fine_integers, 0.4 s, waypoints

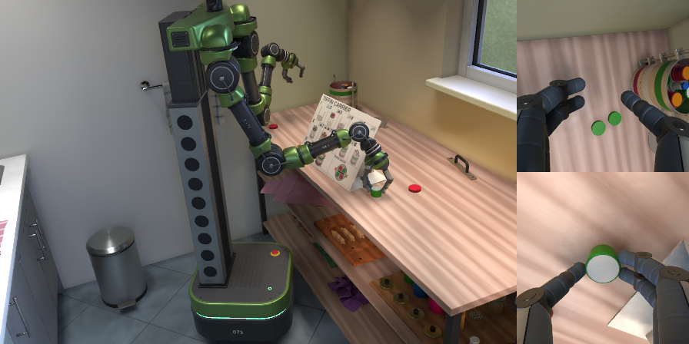R 615 -193 813, 0 -1 -100, -91 40 0, 35, tips 0 -28 146, 12 25 147, -12 25 147. L 270 664 1011, 19 46 -87, 94 16 29, 41, tips 0 30 145, 12 -28 146, -12 -28 146. Base. Camera 452 -1870 1762, -15 88 -45, 99 12 -9
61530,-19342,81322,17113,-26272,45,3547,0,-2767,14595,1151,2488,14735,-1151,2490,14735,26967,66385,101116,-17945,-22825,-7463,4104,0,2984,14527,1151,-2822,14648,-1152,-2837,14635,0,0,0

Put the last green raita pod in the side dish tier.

61415,-19262,83574,17223,-26187,43,1766,0,-939,13977,1152,1179,14311,-1152,1181,14312,26979,66382,101112,-17943,-22820,-7467,4107,0,2907,14554,1151,-2842,14648,-1151,-2850,14631,-1,-2,-2
